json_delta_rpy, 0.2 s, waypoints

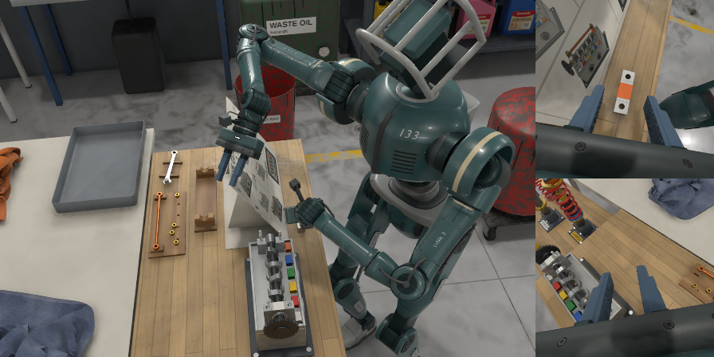R 463 -223 329, 71 26 -65, 35 -94 1, 30. L 253 -183 81, -33 -59 -74, -87 49 0, 50. Base. Camera 968 645 1257, -43 -59 -68, -78 63 -5

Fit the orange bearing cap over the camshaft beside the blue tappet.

{"right": {"position": {"x": -0.1, "y": 0.3, "z": 0.1}}, "left": {"position": {"x": -2.6, "y": -4.4, "z": -8.8}, "rotation": {"roll": 0.0, "pitch": 0.2, "yaw": -1.4}}, "base": {"forward": -0.1, "left": 0.3, "turn_left": 0.0}}
